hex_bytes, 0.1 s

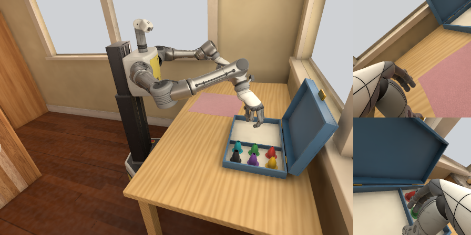R 297 495 750, 1 100 -2, 39 -2 -92, 36, tips 14 24 134, 25 77 135, 7 77 135, -11 44 71. L 279 481 1294, 0 100 1, -92 0 40, 56, tips 13 -15 134, 25 -88 135, 6 -88 135, -11 -44 71. Base. Camera 601, -5 51 86, 100 9 0

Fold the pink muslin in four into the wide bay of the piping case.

8146CB8038057FE75DA788008008008008008008008008008008008008667F48377F48058126CD800800800800800800800800800800800800800800800
